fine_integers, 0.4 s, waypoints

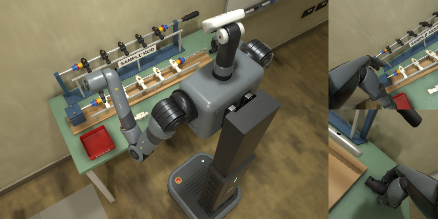R 541 -540 19, 0 0 -100, 99 -12 0, 32, tips 15 23 123, 26 71 125, 6 72 125, -14 42 56. L 469 336 371, 0 0 -100, -100 0 0, 96, tips 17 13 122, 29 -106 123, 6 -107 125, -18 -107 121. Base. Camera -332 512 1390, 44 -30 -85, -61 -79 -4
54143,-54007,1906,23457,20811,0,3168,1544,2334,12328,2575,7134,12468,560,7172,12462,-1352,4236,5615,46915,33584,37148,22217,-22209,-17,9600,1687,1265,12196,2906,-10599,12348,560,-10691,12459,-1799,-10702,12099,0,0,0

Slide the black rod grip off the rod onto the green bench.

54143,-54007,2306,23457,20812,1,3768,1641,1863,12320,2565,7248,12408,560,7472,12462,-1352,4136,5915,46889,33611,37164,22219,-22210,-18,9600,1685,1265,12195,2906,-10599,12348,560,-10691,12459,-1799,-10702,12099,53,0,2
